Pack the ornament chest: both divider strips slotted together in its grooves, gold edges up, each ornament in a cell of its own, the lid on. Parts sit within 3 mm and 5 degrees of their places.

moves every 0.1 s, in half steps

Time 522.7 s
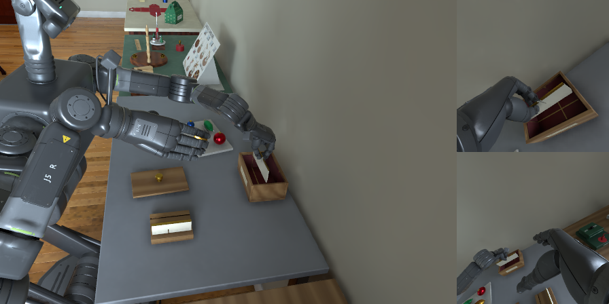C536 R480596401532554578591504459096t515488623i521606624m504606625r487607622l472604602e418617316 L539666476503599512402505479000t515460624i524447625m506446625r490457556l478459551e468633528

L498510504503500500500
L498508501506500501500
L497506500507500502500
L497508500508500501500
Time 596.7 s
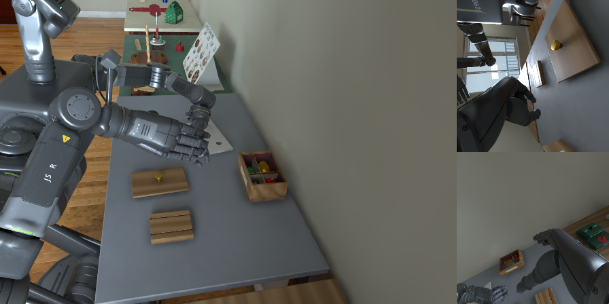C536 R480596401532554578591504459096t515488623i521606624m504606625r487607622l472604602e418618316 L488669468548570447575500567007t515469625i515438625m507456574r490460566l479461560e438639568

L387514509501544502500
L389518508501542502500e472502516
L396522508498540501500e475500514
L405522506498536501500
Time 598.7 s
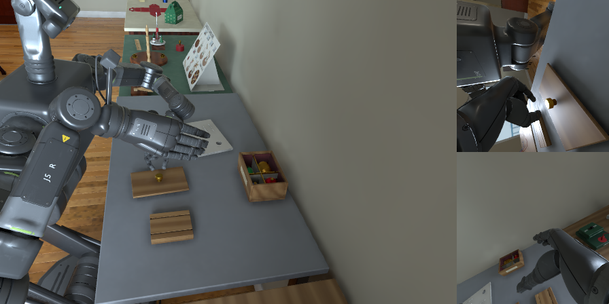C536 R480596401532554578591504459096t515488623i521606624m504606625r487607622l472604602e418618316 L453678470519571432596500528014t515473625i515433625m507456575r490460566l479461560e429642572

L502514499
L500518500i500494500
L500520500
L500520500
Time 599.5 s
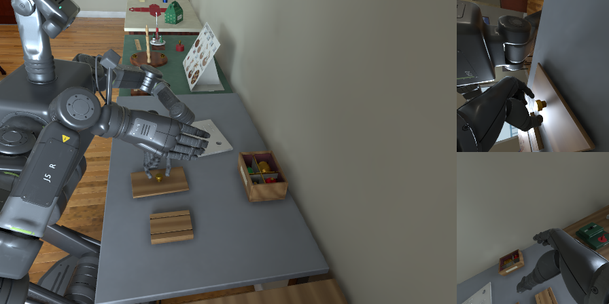C536 R480596401532554578591504459096t515488623i521606624m504606625r487607622l472604602e418618316 L453686469519571432596500527027t515482625i515425625m507456575r490460566l479461560e429645571

L501516502
hold
hold
hold
Lt501496500i500503500
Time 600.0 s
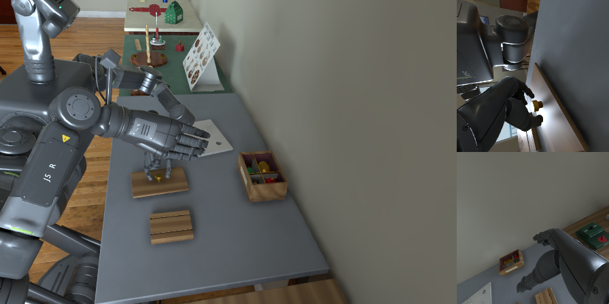C536 R480596401532554578591504459096t515488623i521606624m504606625r487607622l472604602e418618316 L453687469519571432596500528027t515482625i515425625m507456575r490460566l479461560e429646571

Lt501494500i500505500
Lt500494500
Lt500495500i500505500
Lt500495500i500505500
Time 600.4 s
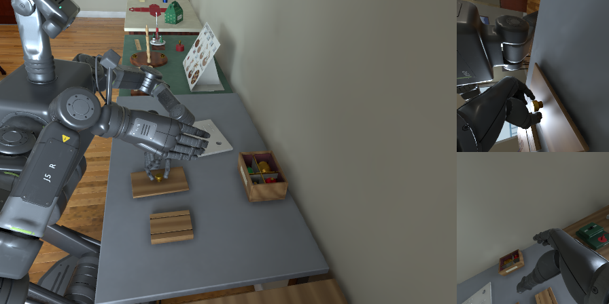C536 R480596401532554578591504459096t515488623i521606624m504606625r487607622l472604602e418618316 L453687469519571432596500528017t515475625i515431625m507456574r490460566l479461560e429646571

Lt500495500i500505500
Lt500495500i500505500
Lt499500500i500505500
Lt500499500i500501500
Lt501492498i501506498m500500499l500500499
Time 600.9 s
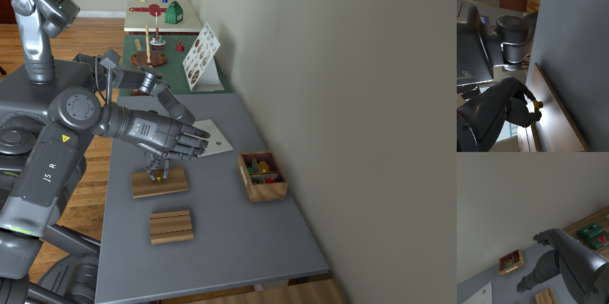C536 R480596401532554578591504459096t515488623i521606624m504606625r487607622l472604602e418618316 L453687469519571432596500527012t515473625i515435626m507456574r490460566l479461560e429646571

Lt501485496i501512496m500500497r500500497l500500497
Lt501481494i502517494l501500497
Lm500500497r500500497
Lt502483495m500500497r500500497l501499498
Lm500500497l500500498
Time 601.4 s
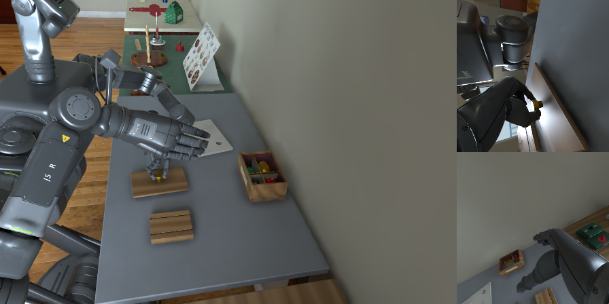C536 R480596401532554578591504459096t515488623i521606624m504606625r487607622l472604602e418618316 L453687469519571432596500528009t515470624i515436625m507456569r490460561l479460555e429646571

Lm500500497r500500497l500500498
Lm500500497r500500497l500500498
hold
L500492500m500500497r500499498l500499498
L500480500
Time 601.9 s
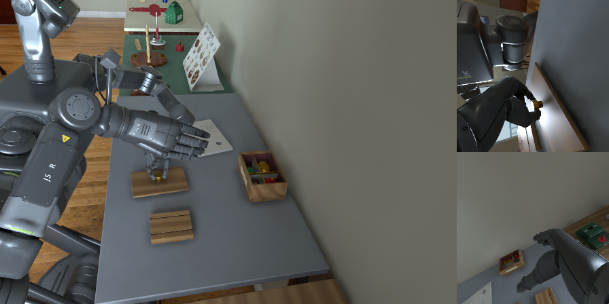C536 R480596401532554578591504459096t515488623i521606624m504606625r487607622l472604602e418618316 L453687469519571432596500528009t515470624i515436625m507456566r490460558l479460553e429646571

L503466500500498500500m500500497r500499498l500499498
L511456502500494500500e508478507
L528452504500486500500
L546450505500476500500t501483495m500499499r499498499l500499499
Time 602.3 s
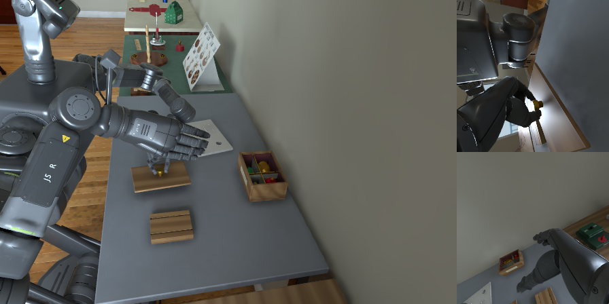C536 R480596401532554577591504459096t515488623i521606624m504606625r487607622l472604602e418618316 L455681469521571433595500530010t516470624i515436625m507456563r491459557l478459551e430642572

L569452506500466500500
L588458507500456500500
L600462507500450500500
L605466507500446500500e513482498
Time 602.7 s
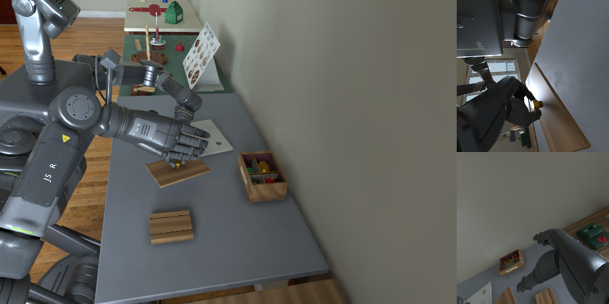C536 R480596401532554578591504459096t515488623i521606624m504606625r487607622l472604602e419618316 L472672471539571442583500556010t516470624i515436625m507455563r490457556l478458551e431639572

L605468507500446500500e518482494
L605470507499446498500e521482492
L609474506499444498500
L611476505499444498500
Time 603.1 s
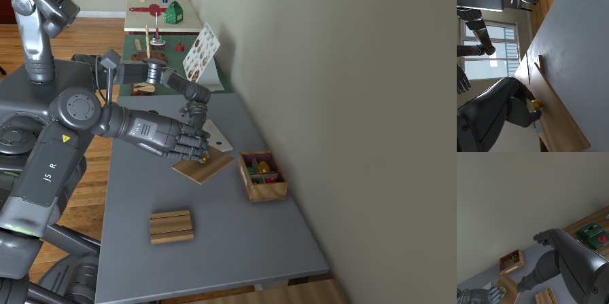C536 R480596401532554577591504459096t515488623i521606624m504606625r487607622l472604602e418618316 L494666472557571459557501582010t516470624i515436625m507455563r490457556l478458551e435636570

L609482506500444500500
L611484505502444499500t500483495i503516495
L611488505502444499500
L612492503500444497500
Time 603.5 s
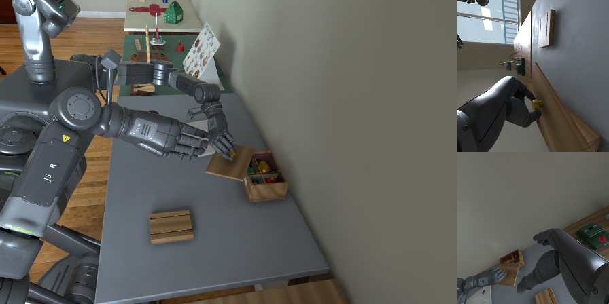C536 R480596401532554577591504459096t515488623i521606624m504606625r487607622l472604602e418618316 L517664474568572484523500597010t515470624i516436625m507455563r490457556l478458551e444635564

L608496504499446498500
L598500504499450498500e549504448
L580502503502460499500e539502456
L557504503502472499500
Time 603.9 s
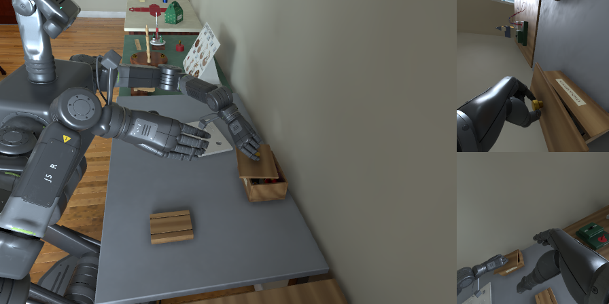C536 R480597401532554577591504459096t515488623i521606624m504606625r487607622l472604602e418618316 L536664475570571506491501600010t515470624i516436625m507455563r490457556l478458551e452636555

L534504502502482499500
L514502502
L502500503
hold
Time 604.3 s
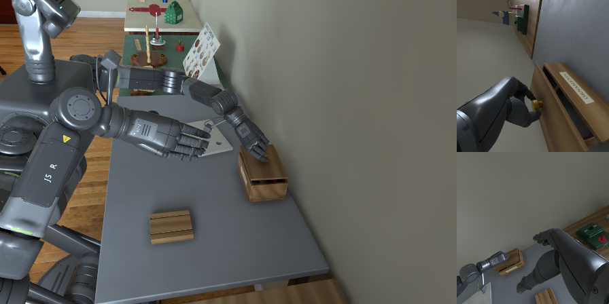C536 R480596401532554578591504459096t515488623i521606624m504606625r487607622l472604602e418618316 L541665476569571512483500598010t515470624i516436625m507455563r490457556l478458551e455636552

hold
hold
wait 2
L496496501
hold
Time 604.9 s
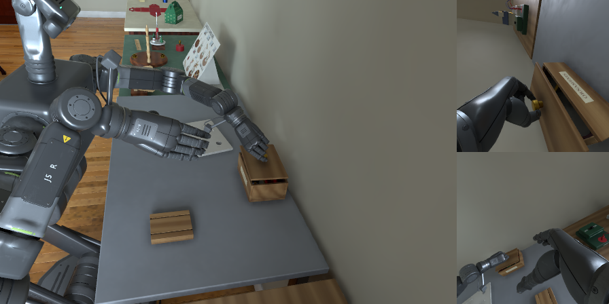C536 R480596401532554578591504459096t515488623i521606624m504606625r487607622l472604602e418618316 L541665476569571512483500598010t515470624i516436625m507455563r490457556l478458551e455636552

L496496501
hold
hold
hold
L498498501499498498500
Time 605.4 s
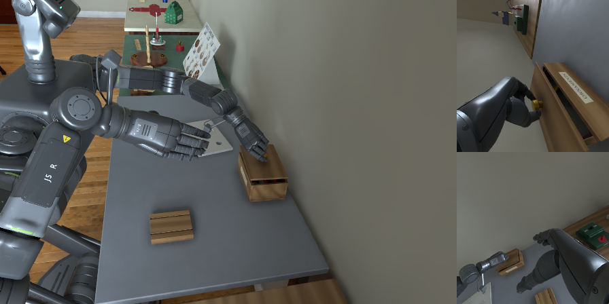C536 R480596401532554578591504459096t515488623i521606624m504606625r487607622l472604602e418618316 L541665476569571512483500598010t515470624i516436625m507455563r490457556l478458551e455636552

L498500501
L498502501
L498502501498500501500
L500502503497498500500t502483495
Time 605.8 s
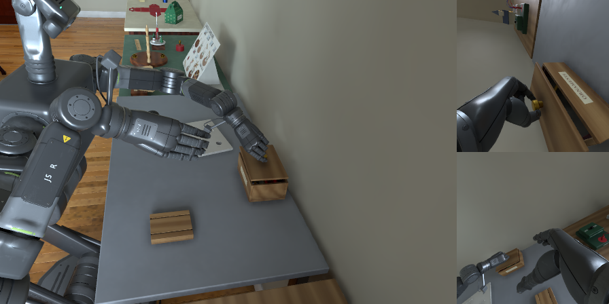C536 R480596401532554578591504459096t515488623i521606624m504606625r487607622l472604602e418618316 L541666476569571512482501598010t515470624i516436625m507455563r490457556l478458551e454637552

L500502503
L500502503
L498502501
L498504501
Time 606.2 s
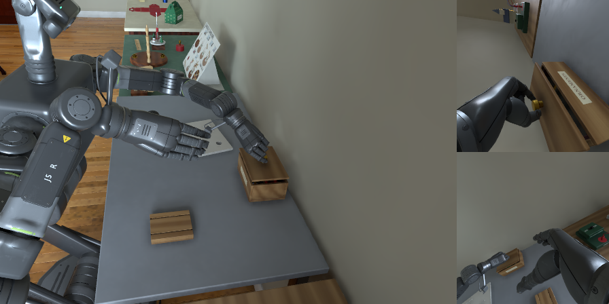C536 R480596401532554578591504459096t515488623i521606624m504606625r487607622l472604602e418618316 L541667476569571512481502598010t516470624i516436625m507455563r490457556l478458551e454638552

L498506501498500501500
L498508501
L497508500
L498508501
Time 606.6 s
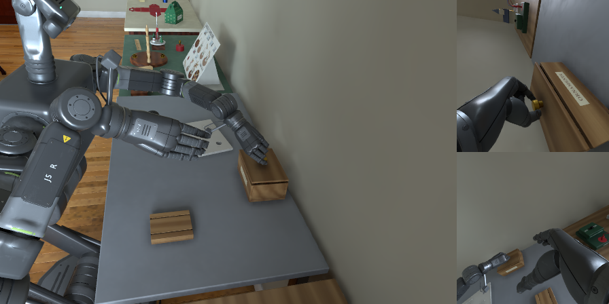C536 R480596401532554578591504459096t515488623i521606624m504606625r487607622l472604602e418618316 L541669476569571512481502598010t516470624i516436625m507455563r490457556l478458551e454639552

L497506502
L497506502
hold
hold
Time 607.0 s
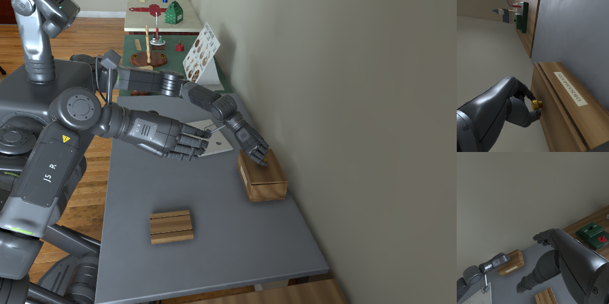C536 R480596401532554578591504459096t515488623i521606624m504606625r487607622l472604602e418618316 L541670476569571512481502598010t515470624i516436625m507455563r490457556l478458551e454639552

L498496501
L498490501
L498480501
L498474501
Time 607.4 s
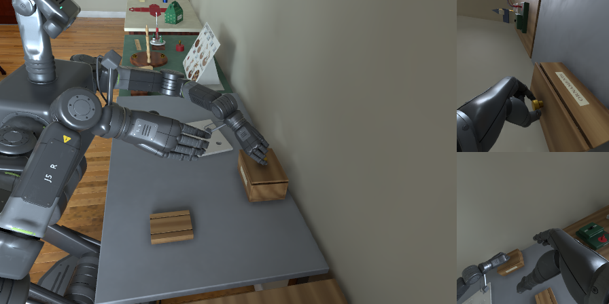C536 R480597401532554578591504459096t515488623i521606624m504606625r487607622l472604602e418618316 L541668476569572512481502598010t516470624i516436625m507455563r490457556l478458551e454639552

L497472502
L497478502
L498484501
hold
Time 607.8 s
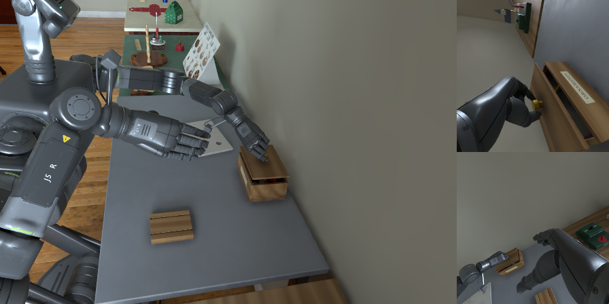C536 R480596401532554578591504459096t515488623i521606624m504606625r487607622l472604602e418618316 L541665476569571512481502598010t516470624i516436625m507455563r490457556l478458551e454637552

hold
hold
hold
L497498500
L497500500
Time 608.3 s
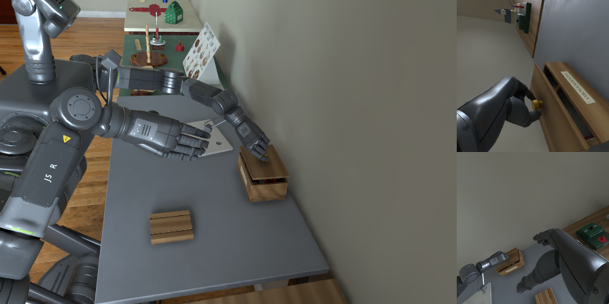C536 R480596401532554578591504459096t515488623i521606624m504606625r487607622l472604602e418618316 L542665476569571512481502598010t516470624i516436625m507455563r490457556l478458551e454637552

L497500500501500502500
L498500501
L498500501
L498500501503502500500
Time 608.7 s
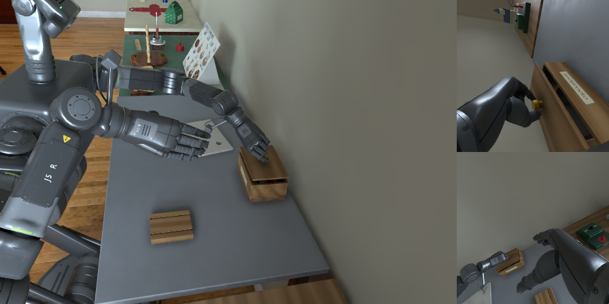C536 R480596401532554578591504459096t515488623i521606624m504606625r487607622l472604602e418618316 L542665476568572512481502598010t516470624i516436625m507455563r490457556l478458551e455637552

L497500500
L497500500
hold
L498502501501500502500
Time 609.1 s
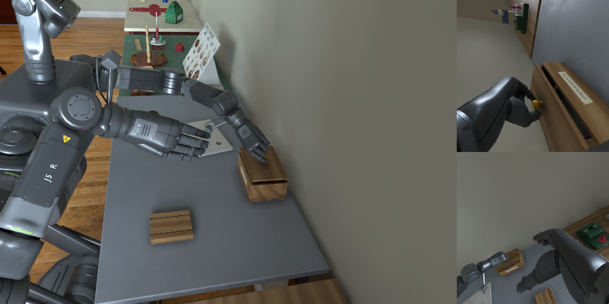C536 R480596401532554578591504459096t515488623i521606624m504606625r487607622l472604602e418618316 L542666476568572512482500598010t516470624i516436625m507455563r490457556l478458551e455637551

L498502501
L498506501
L497506502
L497508502
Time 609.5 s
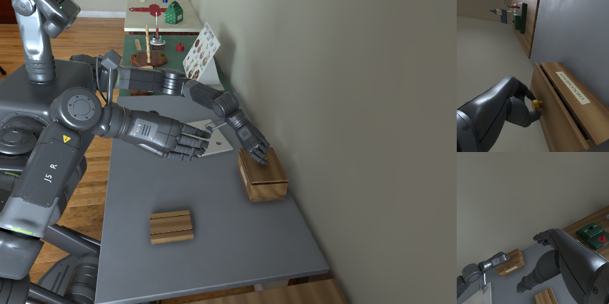C536 R480596401532554578591504459096t515488623i521606624m504606625r487607622l472604602e418618316 L542668476568572513482499598010t516470624i516436625m507455563r490457556l478458551e455638551

L497506502
L497506500
L497504500
hold
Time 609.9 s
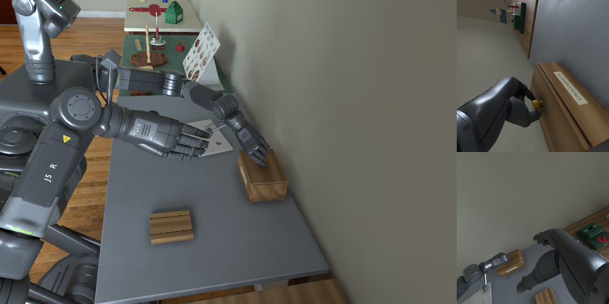C536 R480596401532554578591504459096t515488623i521606624m504606625r487607622l472604602e418618316 L542670476568572513482499598010t516470624i516436625m507455563r490457556l478458551e455638551

hold
hold
L498496501
hold
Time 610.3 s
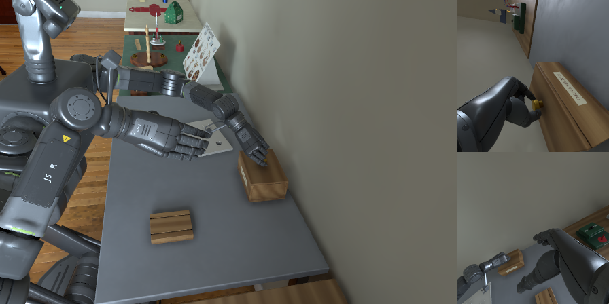C536 R480596401532554578591504459096t515488623i521606624m504606625r487607622l472604602e418618316 L542670476568572513482499598010t516470624i516436625m507455563r490457556l478458551e455638551

hold
hold
hold
hold
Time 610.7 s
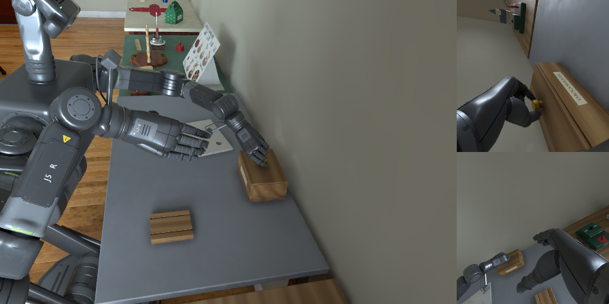C536 R480596401532554578591504459096t515488623i521606624m504606625r487607622l472604602e418618316 L542670476568572513482499598010t516470624i516436625m507455563r490457556l478458551e455638551

hold
Li502515495
Lt501492498i501507498
Lt500501500i500499500
hold
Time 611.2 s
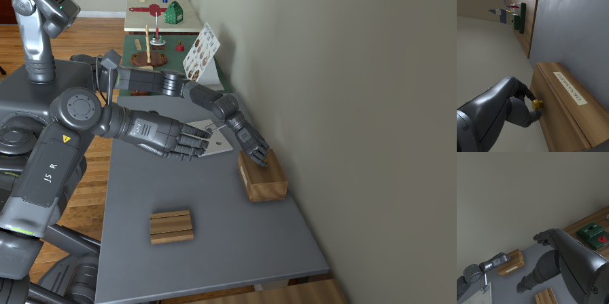C536 R480596401532554578591504459096t515488623i521606624m504606625r487607622l472604602e418618316 L542670476568572513482499598012t516471625i516434625m507455563r490457556l478458551e455638551

Lt500502500i500499500
Lt500502500i500498500
Lt500503500i500497500
Lt500505500i500495500m500501505r500502503l500501501
Lt499505500i499497500m500501506r500502506l501502505
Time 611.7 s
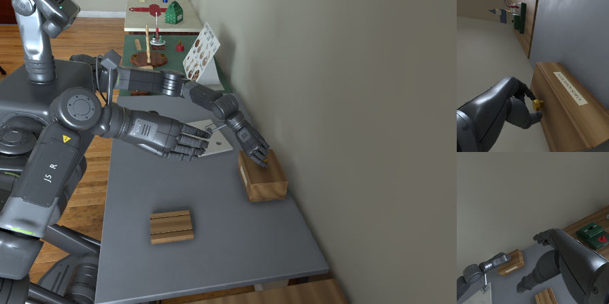C536 R480596401532554578591504459096t515488623i521606624m504606625r487607622l472604602e418618316 L542670476568572513482499598018t516476625i516430625m507455565r490459557l478459551e455638551

Lm499500506r500501505l500502504
Lm499500506r500500503l501501506
L497490502m500500502r500500502
L497476502m500500502r500500502l501500504
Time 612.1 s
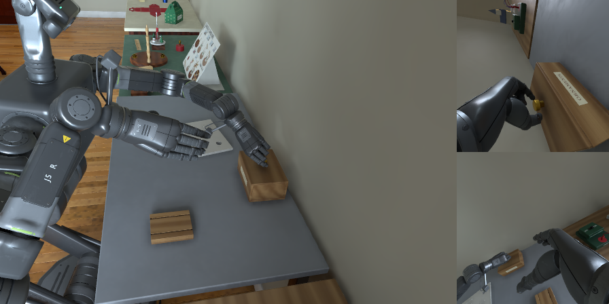C536 R480596401532554578591504459096t515488623i521606624m504606625r487607622l472604602e418618316 L541669476568572513482499598021t515478625i515429625m506456571r490459562l479461558e455638551

L488460504m500500502r500500502l500500502
L476448505r500500502
L459442508m500500502r500500502
L441436511
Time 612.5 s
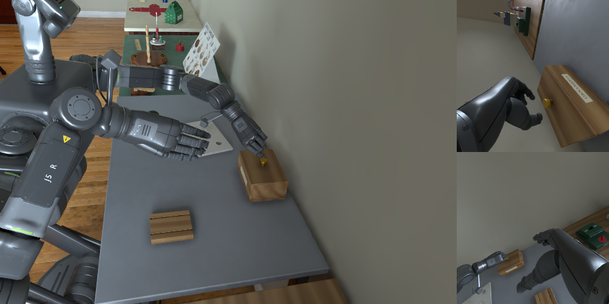C536 R480596401532554578591504459096t515488623i521606624m504606625r487607622l472604602e418618316 L536659477568572513482499598021t515478625i515429625m506456573r490459565l478461559e454635554

L428438514m500500501r500500501
L425440516
L434450515
L446460511e480476527
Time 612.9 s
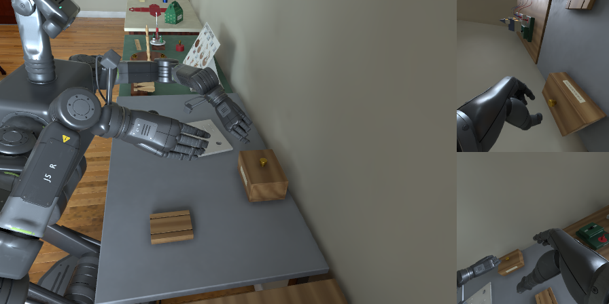C536 R480596401532554578591504459096t515488623i521606624m504606625r487607622l472604602e418618316 L523648479568572513482500598021t515478625i515429625m506456574r490459565l478461559e449630561

L465474506
L482484503
L494494502
hold
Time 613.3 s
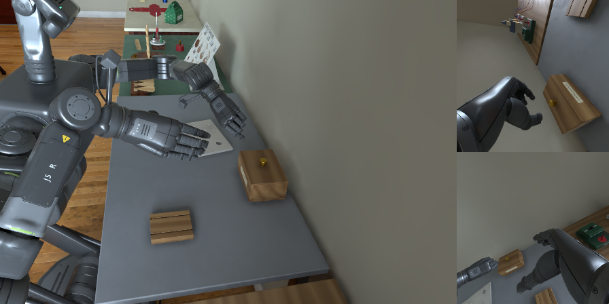C536 R480596401532554578591504459096t515488623i521606624m504606625r487607622l472604602e418618316 L519646480568572513482500598021t515478625i515429625m506456574r490459565l478461559e447628563

hold
hold
hold
hold
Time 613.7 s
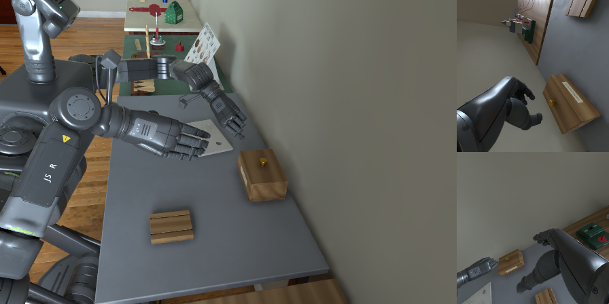C536 R480596401532554578591504459096t515488623i521606624m504606625r487607622l472604602e418618316 L519646480568572513482499598021t515478625i515429625m506456574r490459565l478461559e447628563

hold
hold
hold
hold
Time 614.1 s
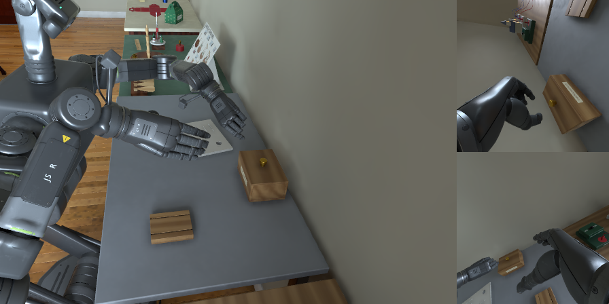C536 R480596401532554578591504459096t515488623i521606624m504606625r487607622l472604602e418618316 L520646480568572513482499598021t515478625i515429625m506456574r490459565l478461559e447628563

done
